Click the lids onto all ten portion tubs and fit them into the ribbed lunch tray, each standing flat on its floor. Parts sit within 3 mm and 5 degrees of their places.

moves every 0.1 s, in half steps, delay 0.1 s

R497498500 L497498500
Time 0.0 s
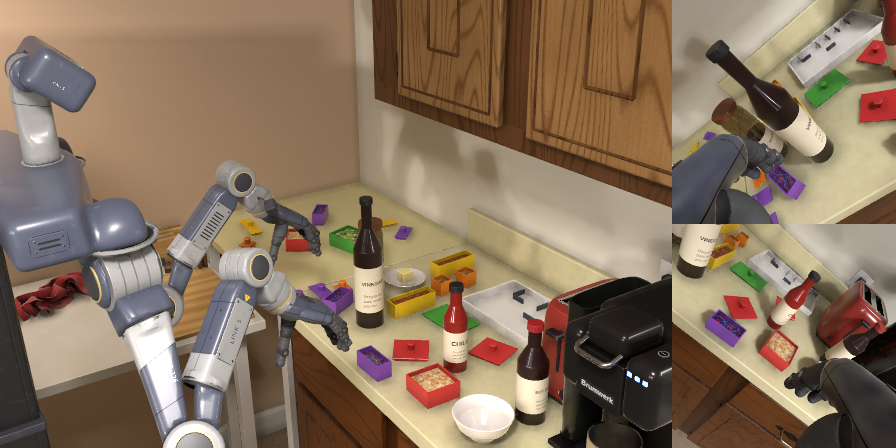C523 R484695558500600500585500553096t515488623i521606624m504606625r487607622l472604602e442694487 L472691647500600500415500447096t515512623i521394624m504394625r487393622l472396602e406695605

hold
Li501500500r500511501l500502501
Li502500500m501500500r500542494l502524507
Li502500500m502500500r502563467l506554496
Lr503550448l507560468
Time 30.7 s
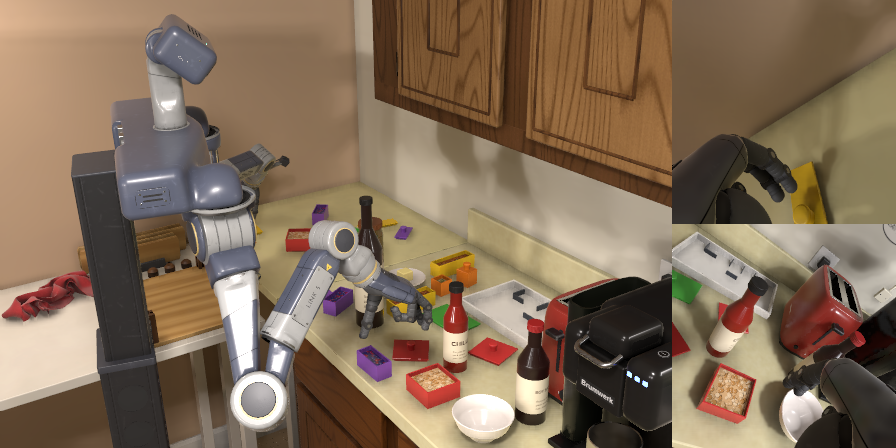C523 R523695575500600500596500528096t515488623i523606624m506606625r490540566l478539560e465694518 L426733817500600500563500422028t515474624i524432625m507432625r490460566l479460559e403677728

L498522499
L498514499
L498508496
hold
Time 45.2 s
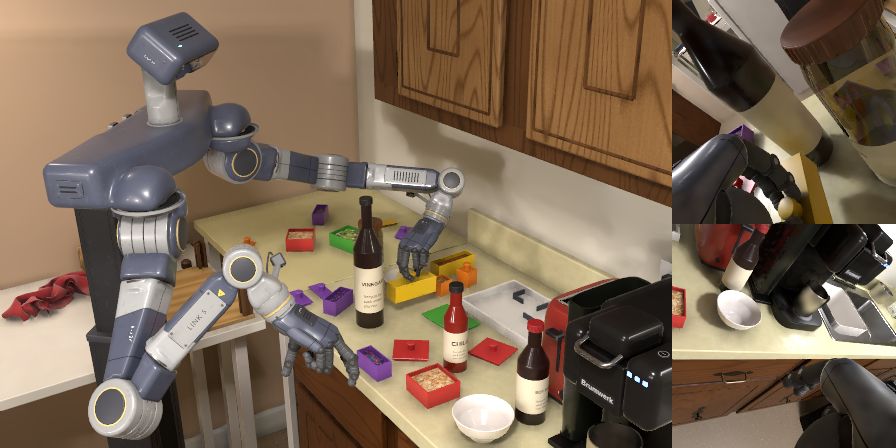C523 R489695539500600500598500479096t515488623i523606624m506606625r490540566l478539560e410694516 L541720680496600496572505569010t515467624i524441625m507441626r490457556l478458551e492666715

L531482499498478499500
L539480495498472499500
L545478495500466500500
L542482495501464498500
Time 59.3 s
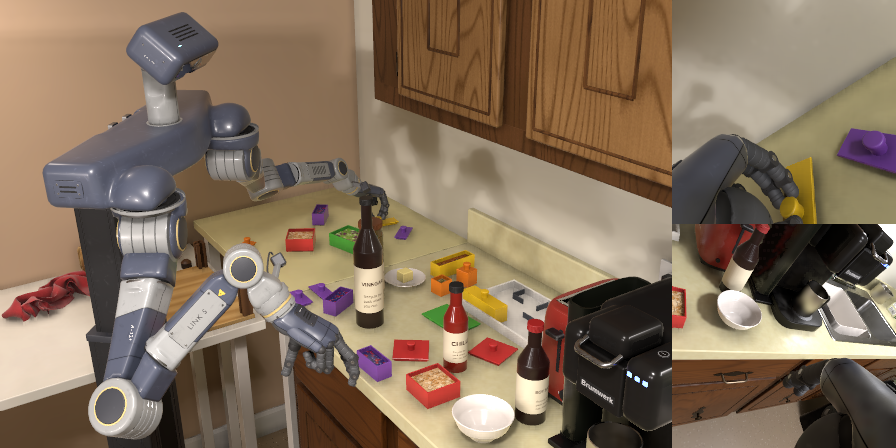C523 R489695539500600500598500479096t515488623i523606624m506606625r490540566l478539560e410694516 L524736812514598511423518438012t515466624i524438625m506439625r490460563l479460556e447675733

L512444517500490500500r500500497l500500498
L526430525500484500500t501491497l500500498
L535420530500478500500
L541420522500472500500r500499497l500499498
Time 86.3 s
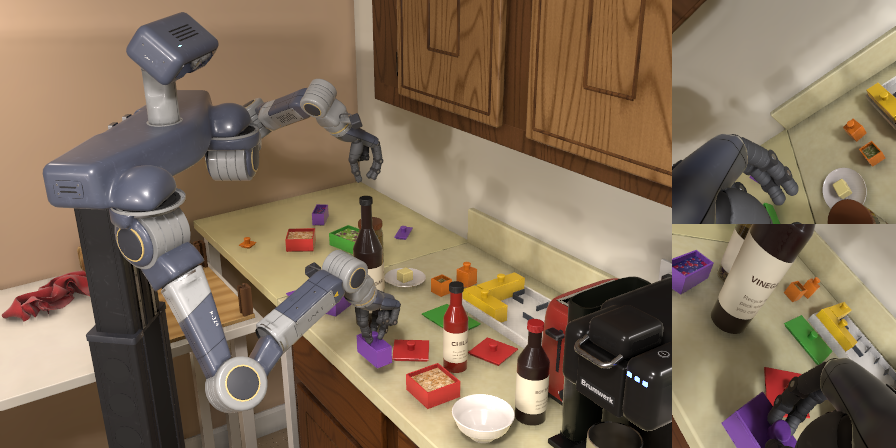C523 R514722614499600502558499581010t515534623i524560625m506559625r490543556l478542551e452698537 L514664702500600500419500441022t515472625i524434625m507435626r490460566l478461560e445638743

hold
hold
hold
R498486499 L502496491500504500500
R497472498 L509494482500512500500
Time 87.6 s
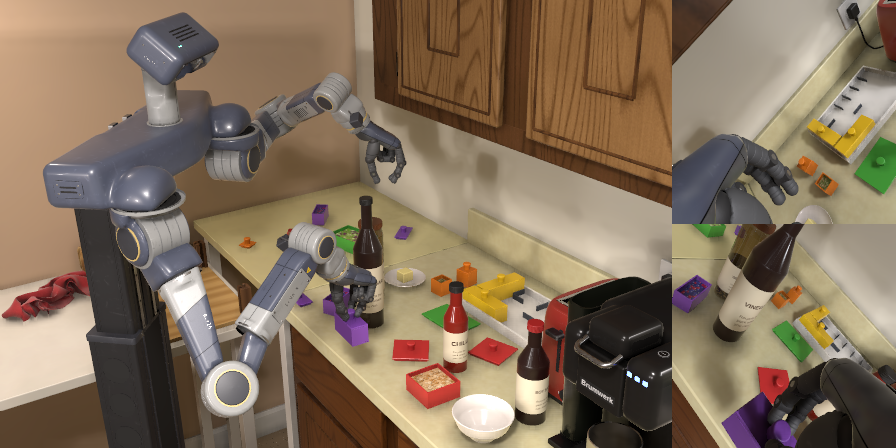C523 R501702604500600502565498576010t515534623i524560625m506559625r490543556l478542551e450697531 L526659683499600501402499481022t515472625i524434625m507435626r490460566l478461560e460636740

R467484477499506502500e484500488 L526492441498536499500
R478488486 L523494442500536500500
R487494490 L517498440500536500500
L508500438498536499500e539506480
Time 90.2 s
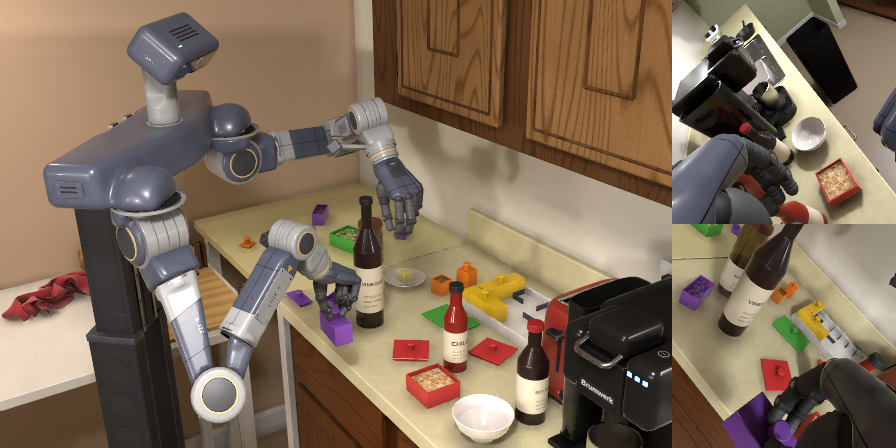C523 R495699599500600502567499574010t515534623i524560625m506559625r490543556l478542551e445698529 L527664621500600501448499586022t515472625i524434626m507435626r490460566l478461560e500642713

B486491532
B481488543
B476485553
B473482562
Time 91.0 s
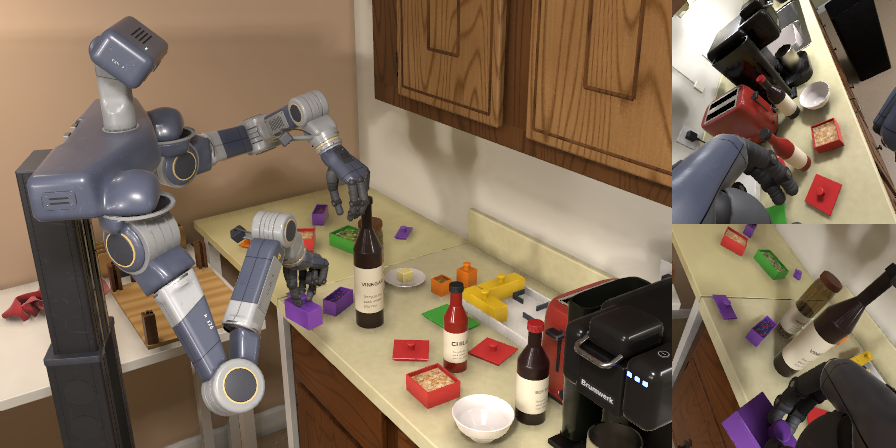C523 R476699616499600501540499591010t515534623i524560625m506559625r490543556l478542551e451698534 L500664647499600500424499565022t515472625i524434625m507435626r490460566l478461560e449642726

B471480569
Rt500509498 L498500499 B473482563
B477484555
B481487544
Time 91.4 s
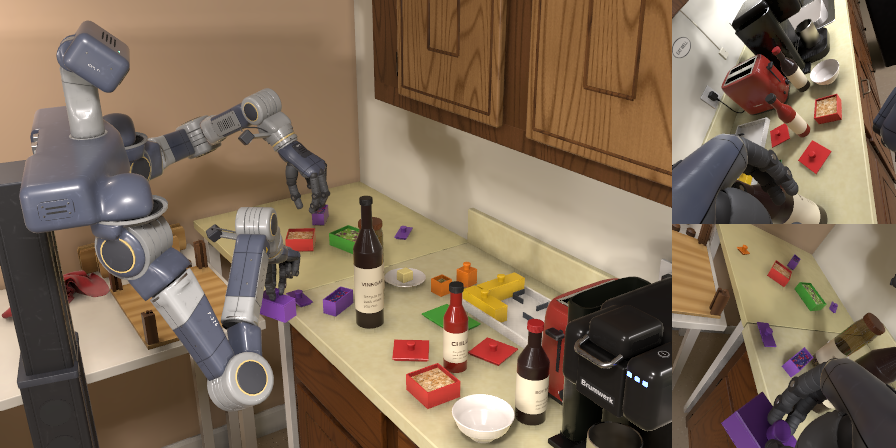C523 R461699624499600501521499598010t515534624i524560625m506559625r490543556l478542551e454698538 L478664658499600500412499548022t515472625i524434625m507435626r490460566l478461560e412642725

B486491532
B491495520
B497498509
B504498509
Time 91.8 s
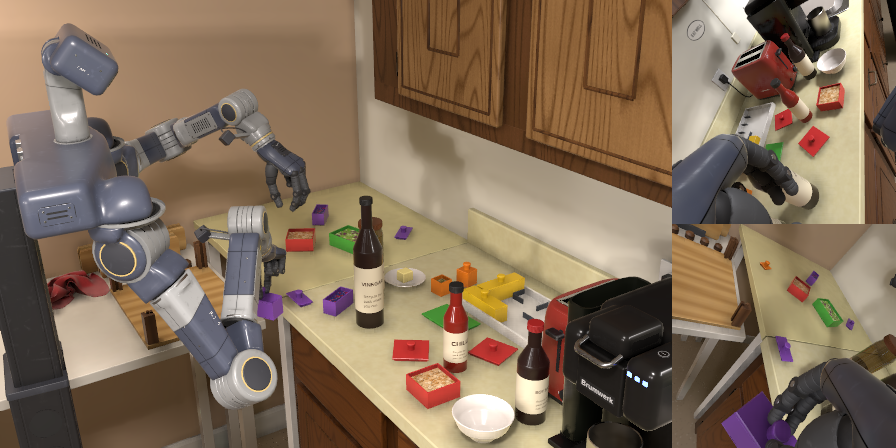C523 R455699625499600501512499599010t515534624i524560625m506559625r490543556l478542551e456698540 L469664662499600500409499540022t515472625i524434626m507435626r490460566l478461560e393642722

B510495519
B516491533
B522488545
B527485555
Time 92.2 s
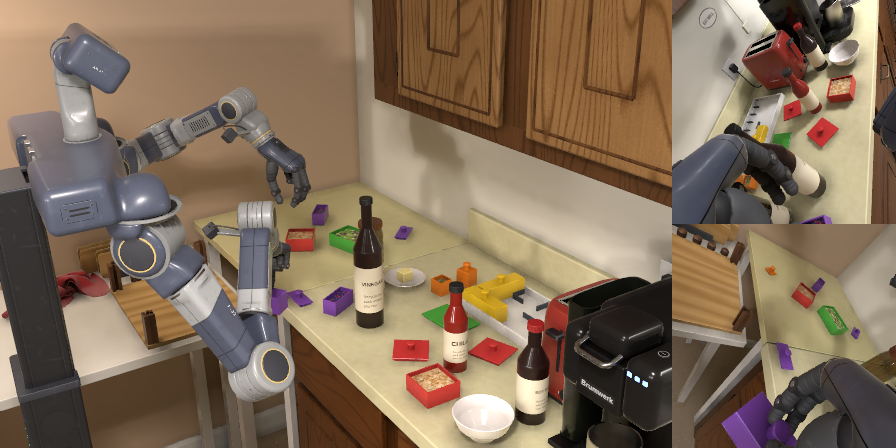C523 R458699632499600501505499600010t515534624i524560625m506559625r490543556l478542551e463698545 L469664669499600500406499534022t515472625i524434625m507435626r490460566l478461560e390642722

B530483563
B533483569
B536482572
B536482573
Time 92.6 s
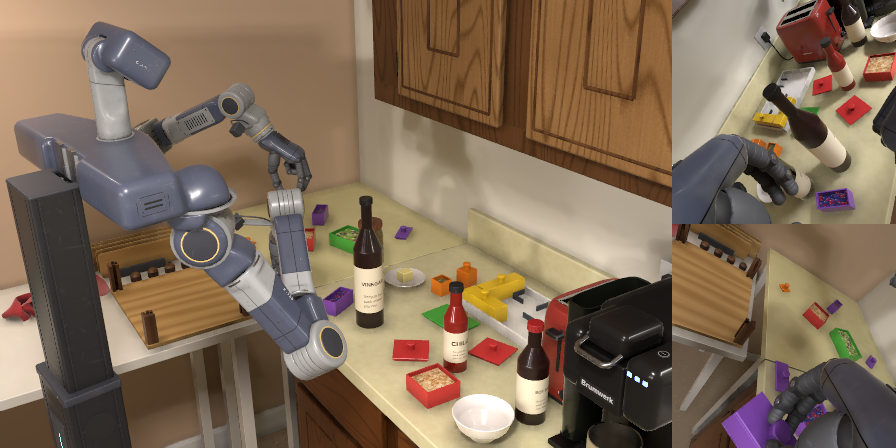C523 R465699647498600501485499599010t515534624i524560625m506559625r490543556l478542551e486698562 L469664685499600500401499514022t515472625i524434625m507435626r490460566l478461560e381642722

B535482572
B533483568
B530484562
B525487553
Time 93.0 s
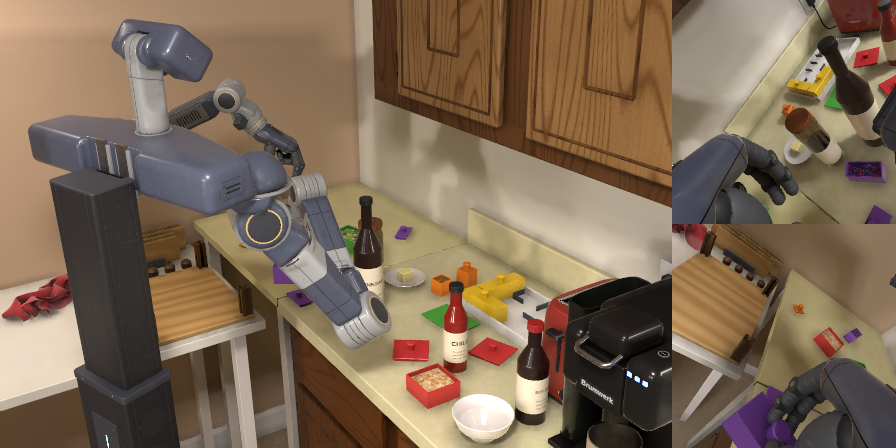C523 R469699665498600500464499593010t515534624i524560625m506559625r490543556l478542551e508698587 L464664704499600500400499493022t515472625i524434625m507435626r490460566l478461560e370642721

L495498496 B520489542
B514492530
B508495518
hold
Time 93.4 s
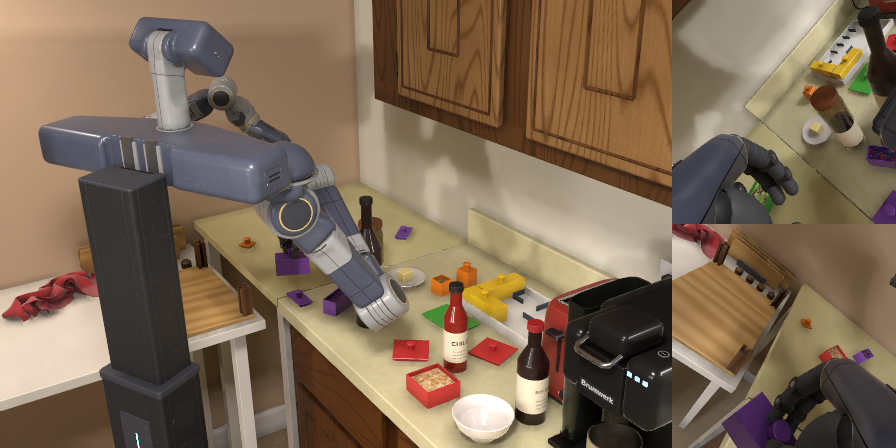C523 R469699676498600500453499588010t515534624i524560625m506559625r490543556l478542551e518698605 L460664713499600500402499481022t515472625i524434625m507435626r490460566l478461560e363642718

hold
hold
hold
hold
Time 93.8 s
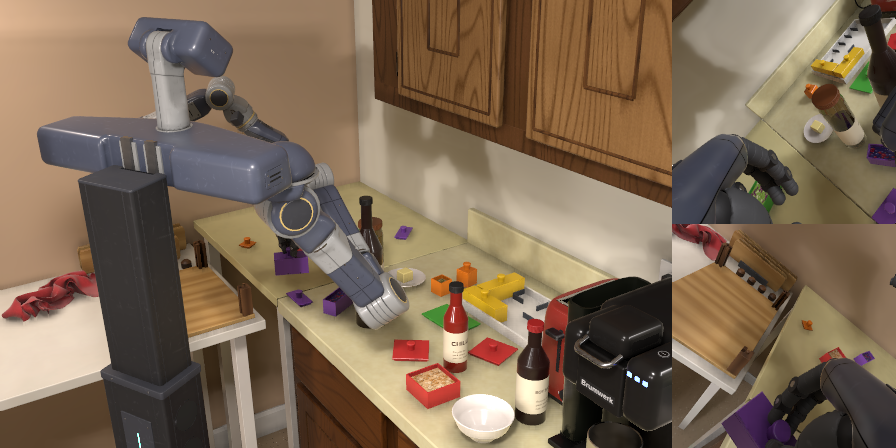C523 R468699675498600500453499588010t515534624i524560625m506559625r490543556l478542551e518698606 L459664713499600500402499480022t515472625i524434625m507435626r490460566l478461560e362642718

hold
hold
Rt501510497
hold
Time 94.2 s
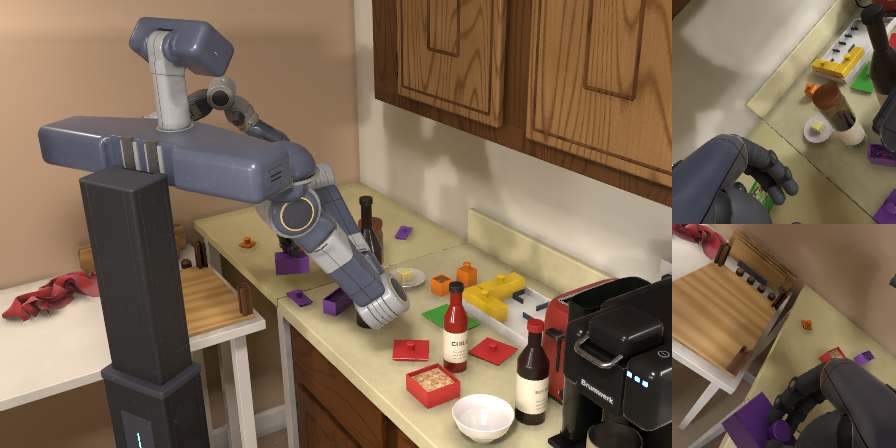C523 R469699676498600500453499588010t515534624i524560625m506559625r490543556l478542551e518698606 L459664713499600500402499480022t515472625i524434625m507435626r490460566l478461560e362642718

hold
hold
R505484494500498500500
R513470487500496500500
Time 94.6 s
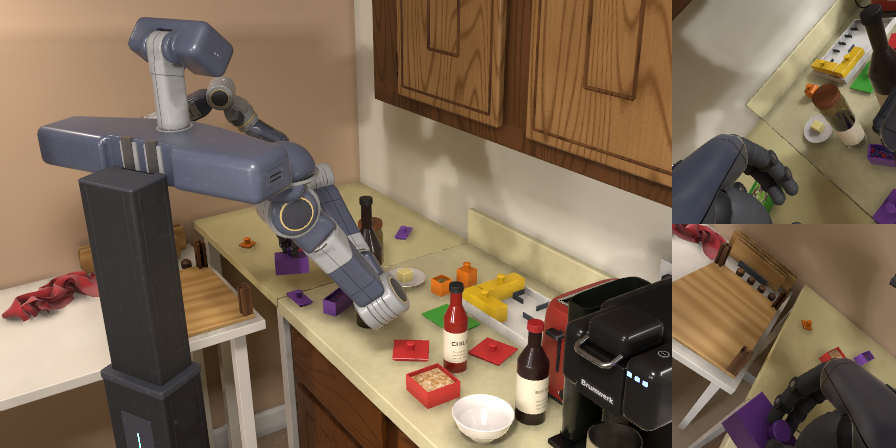C523 R469699675498600500453499588010t515534624i524560625m506559625r490543556l478542551e518698606 L459664713499600500402499480022t515472625i524434625m507435626r490460566l478461560e362642718

R524462473500494500500
R536456460500490500500
R552452447500486500500e532478472
R563450435500486500500e552462449
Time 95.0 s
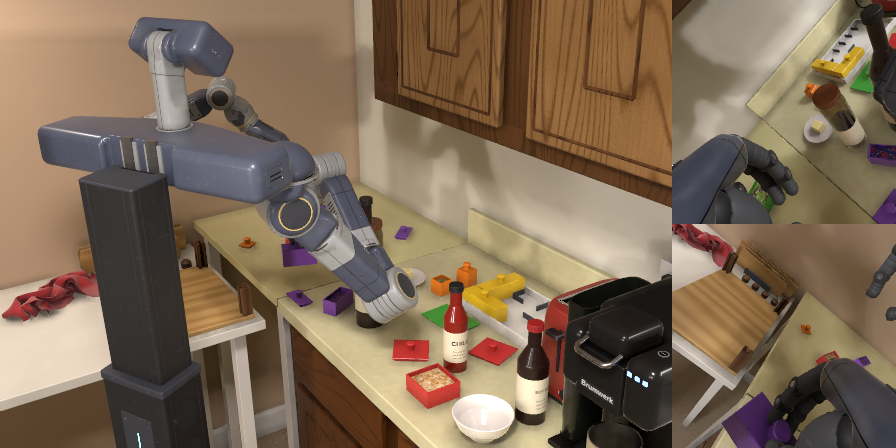C523 R475690669498600500447499585010t515534624i524560625m506559625r490543556l478542551e523695606 L459664713499600500402499480022t515472625i524434625m507435626r490460566l478461560e362642718

R568452429498486499500e565446427
R571458426498488499500e557438405
R569466425497492500500e538444390
R568474423e515456387
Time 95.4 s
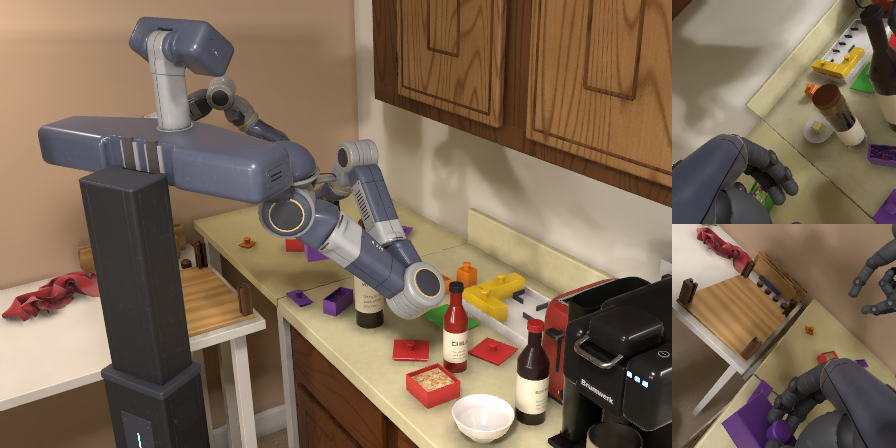C523 R491680654499600500439499580010t515534624i524560625m506559625r490543556l478542551e534684590 L459664713499600500402499480022t515472625i524434625m507435626r490460566l478461560e362642718

R568488426497508500500e490476386
R567504433498518499500e469484384
R561518451498528499500e456500410
R557528473499534502500e452520445
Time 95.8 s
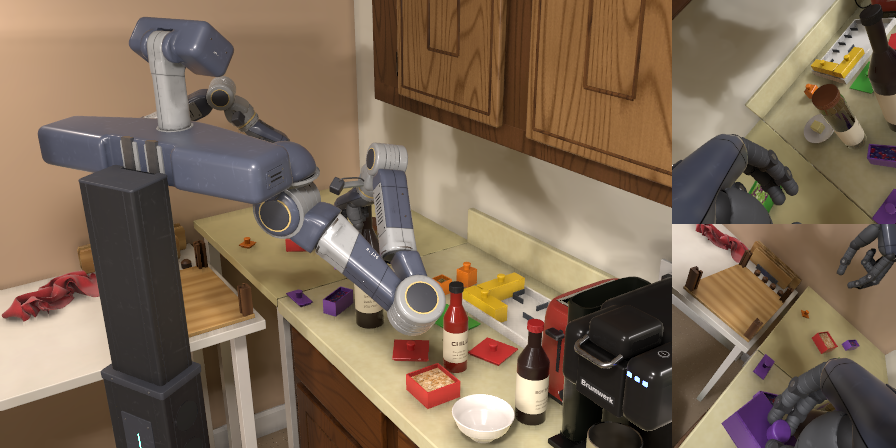C523 R506679639499600500447500585010t515534624i524560625m506559625r490543556l478542551e532678564 L459664713499600500402499480022t515472625i524434625m507435626r490460566l478461560e362642718

R556532493499536502500e461526472
R561532507498534499500e474520487
R568530517498534499500e486516502
R576528524498534499500e495516516
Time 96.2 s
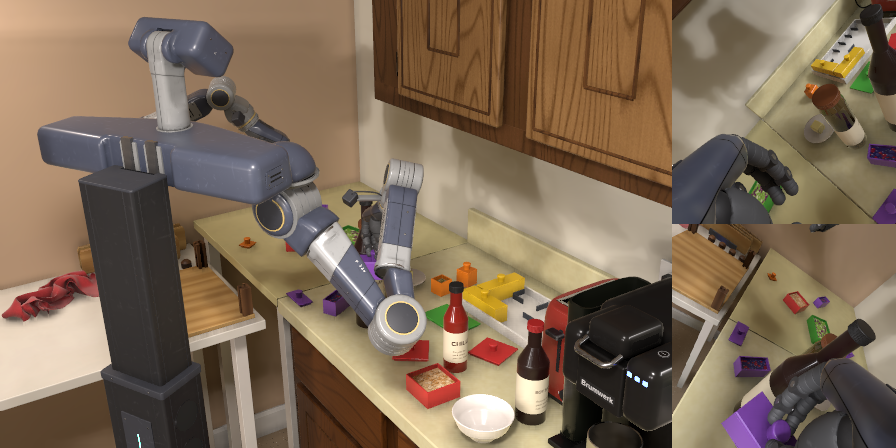C523 R519686639498600499471500596010t515534624i524560625m506559625r490543556l478542551e523683556 L459664713499600500402499480022t515472625i524434625m507435626r490460566l478461560e362642718

R578526530500530497500e507510521
R582522534500528497500
R584520538501528498500
R586518539501528498500
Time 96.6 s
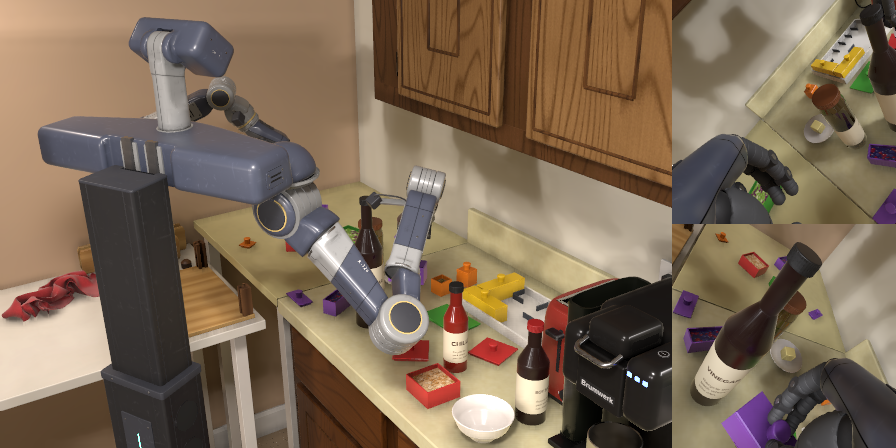C523 R538692646498600499494501600010t515534624i524560625m506559625r490543556l478542551e524685560 L459664713499600500402499480022t515472625i524434625m507435626r490460566l478461560e362642718

R588518541501526498500
R588518543501526498500e531482532
R588518543500526497500e533478533
R588518541500524497500e532480537
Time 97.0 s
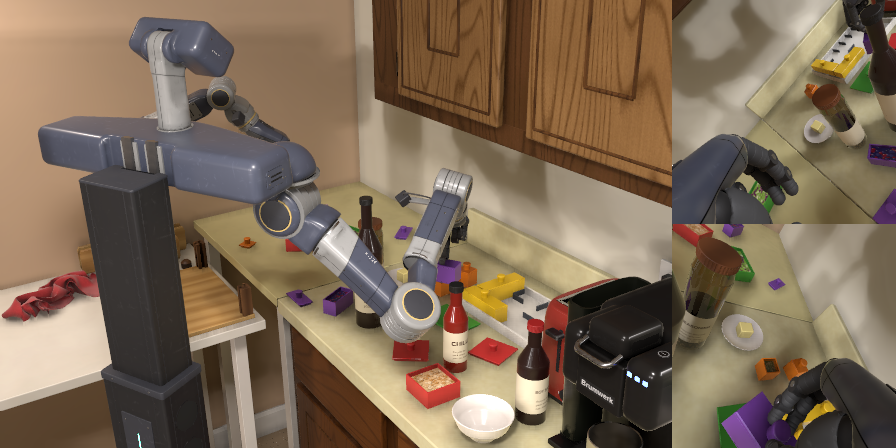C523 R557697655497600499514501599010t515534624i524560625m506559625r490543556l478542551e530683566 L459664713499600500402499480022t515472625i524434626m507435626r490460566l478461560e362642718

R585518541501524498500e529482541
R583516540501522498500
R579514539501522498500
R574516538501520498500
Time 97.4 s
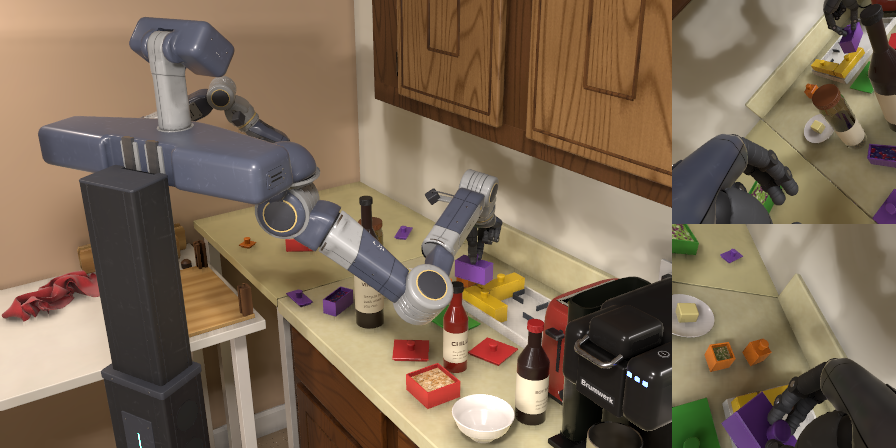C523 R577702664497600499531502595010t515534624i524560625m506559625r490543556l478542551e536678575 L459664713499600500402499480022t515472625i524434625m507435626r490460566l478461560e362642718

R577518538501520498500
R582520539501522498500
R586522539501524498500
R586522539502524497500e520466569
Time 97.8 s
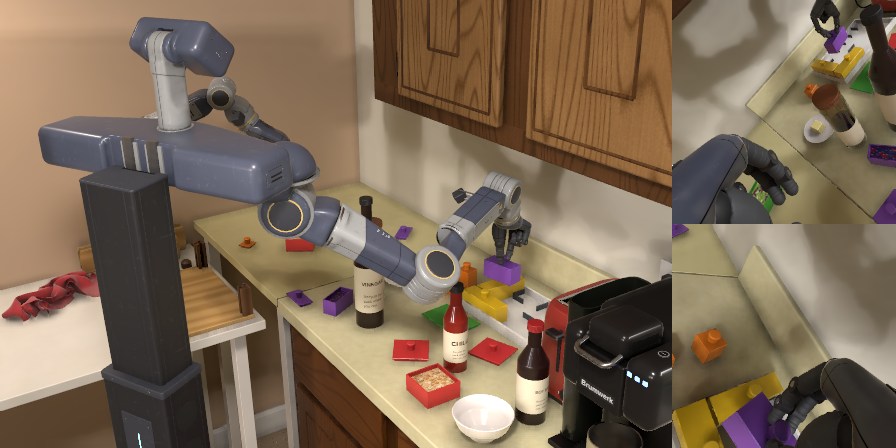C523 R595708672496600499546503589010t515534624i524560625m506559625r490543556l478542551e541674586 L459664713499600500402499480022t515472625i524434625m507435626r490460566l478461560e362642718

R574520535501520496500e515464565
R559518528500516497500
R540514521501512498500
R523510513502508497500
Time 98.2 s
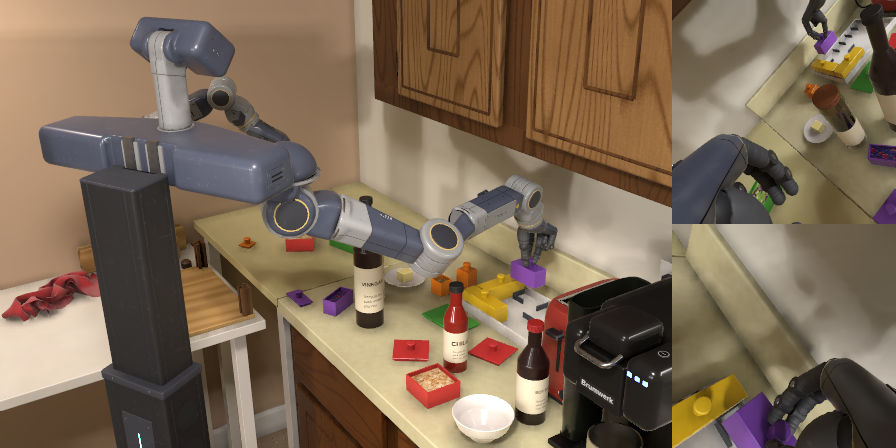C523 R611714679496600499558503581010t515534624i524560625m506559625r490543556l478542551e544667600 L459664713499600500402499480022t515472625i524434625m507435626r490460566l478461560e362642718

R509502507502504497500
R502496501501502498500
R497496500
hold
hold
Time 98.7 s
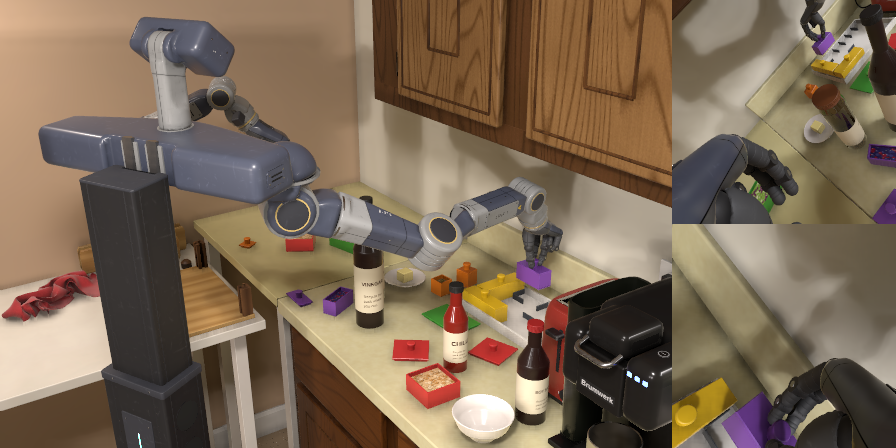C523 R613715680497600500561502579010t515534624i524560625m506559625r490543556l478542551e544665605 L459664713499600500402499480022t515472625i524434625m507435626r490460566l478461560e362642718

R493498499
R490500500503498500500
R491506498
R493514499t502511497
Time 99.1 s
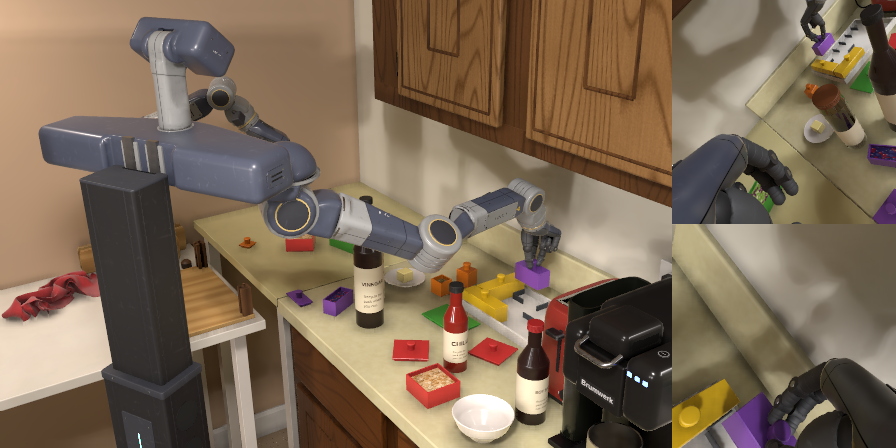C523 R612716681497600501560501580010t515534624i524560625m506559625r490543556l478542551e544666604 L459664713499600500402499480022t515472625i524434626m507435626r490460566l478461560e362642718

R496520499503500500500
R498522499504500501500
R499524494509500505500
R499524494511500506500
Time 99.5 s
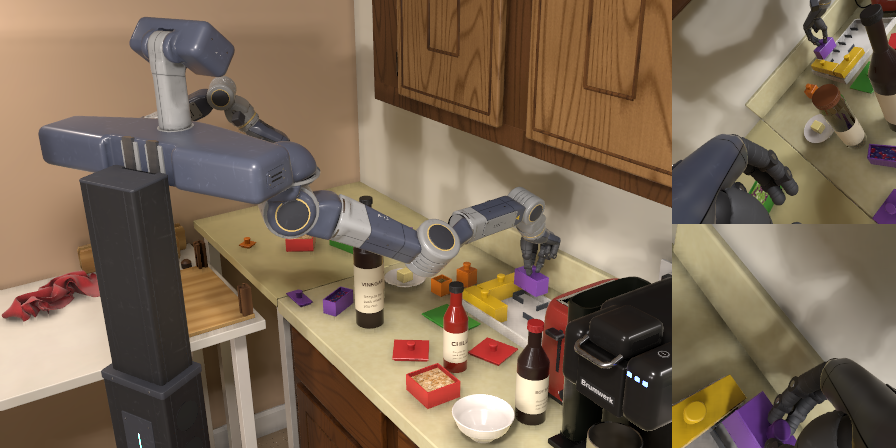C523 R612721681496600503560500580009t516535624i524560625m506559625r490543556l478542551e543668604 L459664713499600500402499480022t515472625i524434626m507435626r490460566l478461560e362642718

R498520496
R496514499502500501500
R500508500
R503504502
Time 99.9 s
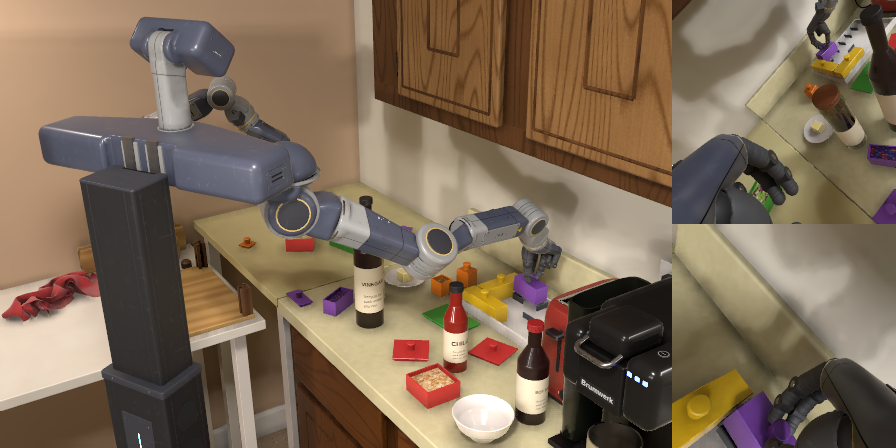C523 R613725680494600507560498580009t516535624i524560625m506559625r490543556l478542551e542670605 L459664713499600500402499480022t515472625i524434625m507435626r490460566l478461560e362642718

R500502503
R497502500
R498500496
R499502494
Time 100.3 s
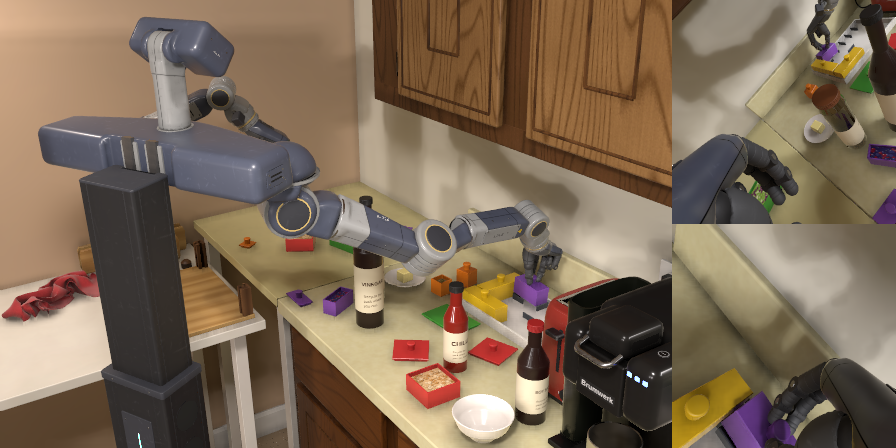C523 R613726681494600507560498580010t516535624i524560625m506559625r490543556l478542551e542670607 L459664713499600500402499480022t515472625i524434625m507435626r490460566l478461560e362642718

R500502497498500499500
R496502499495500496500
R492502504492500494500
R491504505492502494500
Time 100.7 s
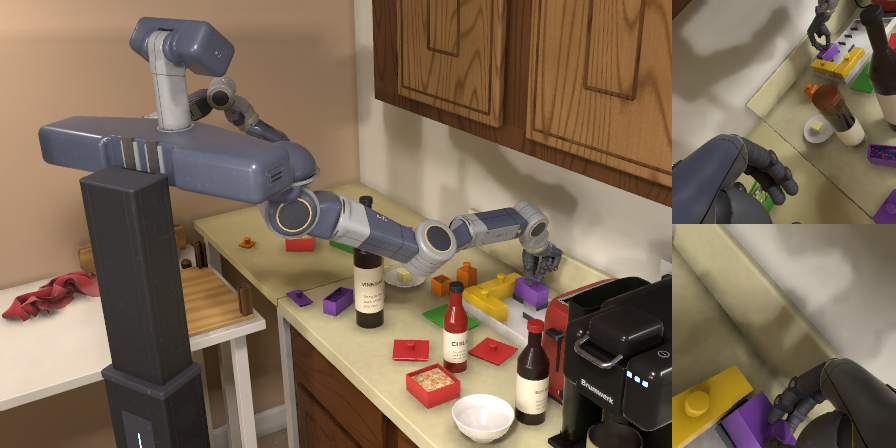C523 R613727681495600505560499580010t516535624i525560625m506559625r490543556l478542551e542670607 L459664713499600500402499480022t515472625i524434626m507435626r490460566l478461560e362642718

R492504504495500496500
R494504501
R496504499t500510496i498495499m501496499
R496504499
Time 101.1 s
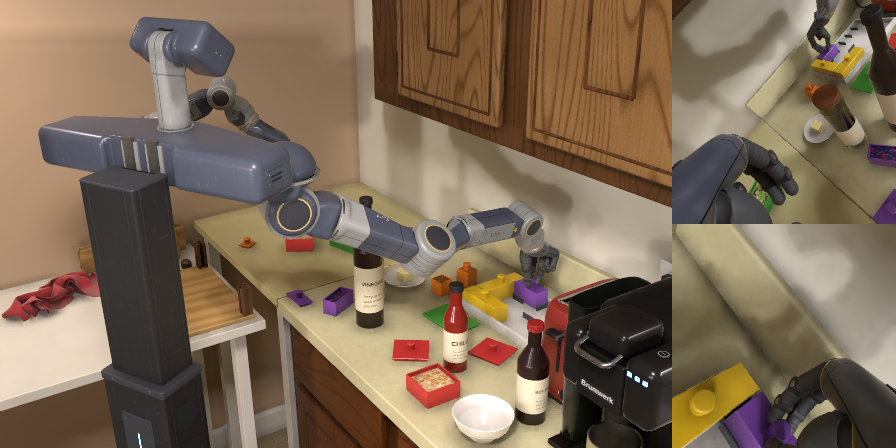C523 R613729681497600501560500580009t516535624i524560625m506559625r490543556l478542551e541670608 L459664713499600500402499480022t515472625i524434625m507435626r490460566l478461560e362642718

R496502499
hold
hold
Rt500508498i499497499m500498499
Rt500503499i500499500m500499500
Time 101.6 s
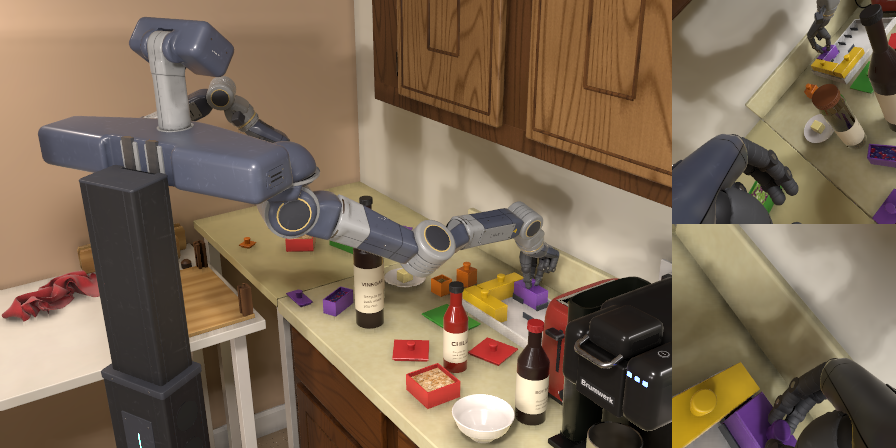C523 R613729681498600502560500580010t515534623i524560625m506558625r490543556l478542551e541670608 L459664713499600500402499480022t515472625i524434625m507435626r490460566l478461560e362642718

Rt500499500i500501500m500501500
Rt500498500i500503500m500503500
Rt500497500i500504500m500504500
Ri500504501
Rt500497500i500504501m500503501
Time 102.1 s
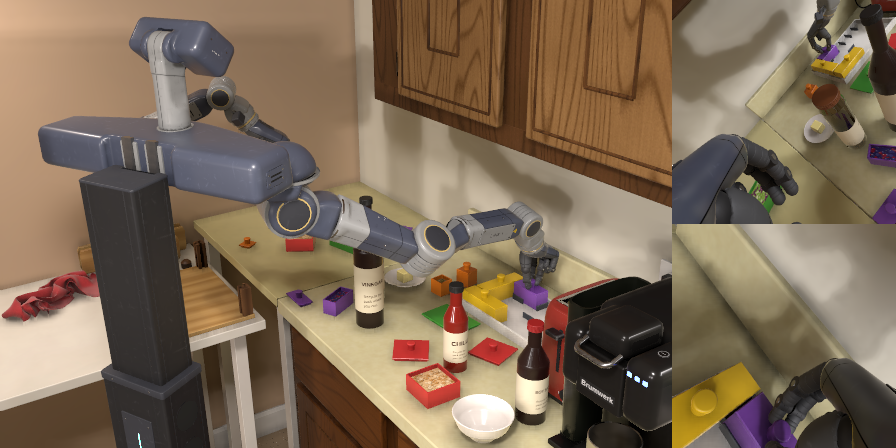C523 R612729681498600502560500580013t515532624i524561625m506560624r490543556l478542551e541670608 L459664713499600500402499480022t515472625i524434626m507435626r490460566l478461560e362642718

Ri500504501m500503501
Rt500501500i500504501
R498490499t500501500i501504501
R498478499m501502501
